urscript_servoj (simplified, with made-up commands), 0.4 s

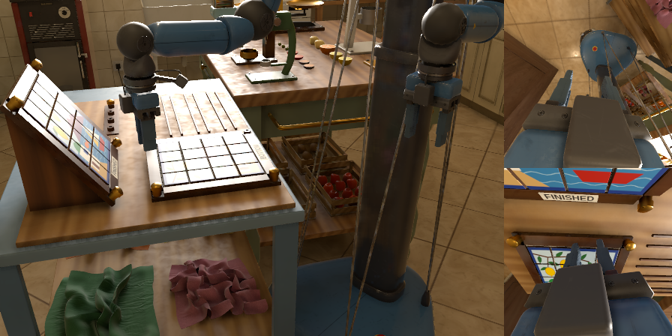R joints 4 19 77 0 -96 14, 556 -249 952, 1 0 -100, -31 -95 0, 32. L joints 4 -41 139 0 -99 -4, 190 223 995, 0 0 -100, 0 -100 0, 56. Torso joints 842. Base. Camera 1085 626 1399, -62 -63 -46, -71 70 -1
right: servoj([0.0694, 0.3403, 1.3443, 0.0016, -1.6774, 0.2437])
right: rq_move(168)
left: servoj([0.0626, -0.7097, 2.4316, -0.0025, -1.7264, -0.0627])
left: rq_move(102)
set_torso([0.842])
set_base([0.000, 0.000, 0.0000])

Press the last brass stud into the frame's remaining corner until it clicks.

right: servoj([0.3105, 0.2645, 1.4530, -0.0047, -1.7146, 0.2009])
left: servoj([0.0607, -0.7095, 2.4315, -0.0032, -1.7265, -0.0609])
set_base([0.000, 0.000, 0.0003])
